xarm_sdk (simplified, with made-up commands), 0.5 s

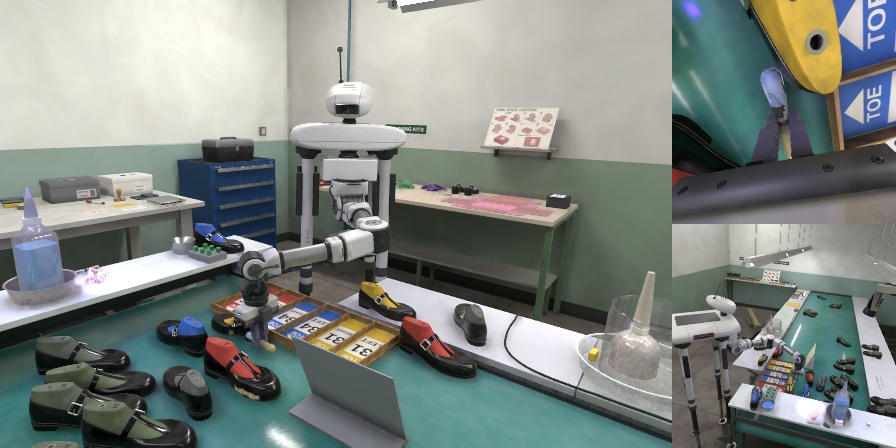R 711 -290 731, -6 6 -100, -68 73 9, 14. Base. Camera 1774 -182 1326, -97 8 -24, 8 100 2
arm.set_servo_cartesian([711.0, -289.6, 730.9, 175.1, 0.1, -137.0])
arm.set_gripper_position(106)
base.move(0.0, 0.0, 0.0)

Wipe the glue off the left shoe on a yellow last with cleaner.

arm.set_servo_cartesian([663.1, -362.4, 730.2, 175.2, 0.1, -139.3])
arm.set_gripper_position(3)
base.move(0.0, -0.1, 0.0)
